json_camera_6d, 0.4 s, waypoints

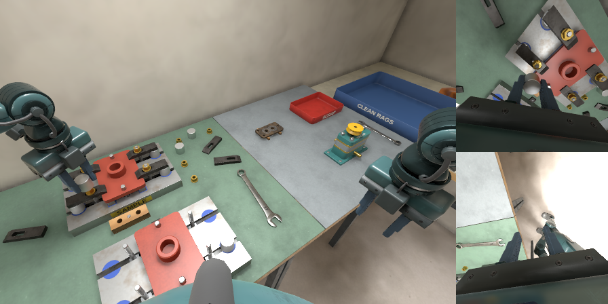R 288 131 434, 0 72 69, 57 57 -59, 45. L -340 69 522, 0 72 70, 46 -62 64, 31. Base. Camera 1407, 0 -72 -69
{"right": {"position": [0.288, 0.131, 0.434], "rotation": [0.823, -0.391, 0.412, 0.568, 0.570, -0.595], "gripper": 0.045}, "left": {"position": [-0.340, 0.069, 0.522], "rotation": [-0.887, -0.320, 0.333, 0.462, -0.617, 0.637], "gripper": 0.031}, "base": [0.000, 0.000, 0.000]}

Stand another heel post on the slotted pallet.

{"right": {"position": [0.288, 0.131, 0.434], "rotation": [0.823, -0.390, 0.412, 0.567, 0.570, -0.594], "gripper": 0.045}, "left": {"position": [-0.197, 0.053, 0.488], "rotation": [-0.887, -0.318, 0.335, 0.462, -0.616, 0.638], "gripper": 0.019}, "base": [0.000, 0.000, 0.000]}
